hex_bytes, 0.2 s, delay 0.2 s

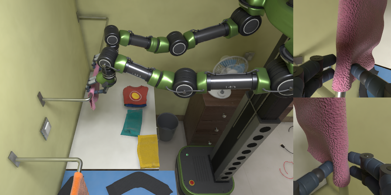R -240 738 904, -67 73 9, -74 -68 -1, 19, tips 0 -20 146, 12 16 148, -12 17 147. L -236 738 721, -67 74 9, 74 67 1, 20, tips 0 20 146, 12 -17 148, -12 -17 148. Base. Camera 2075, 3 73 68, 100 -5 0

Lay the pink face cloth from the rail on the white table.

7FE7FC7EA800800800F768008008008008008008008008008018047F1800800800F5A800800800800800800800800800800800800
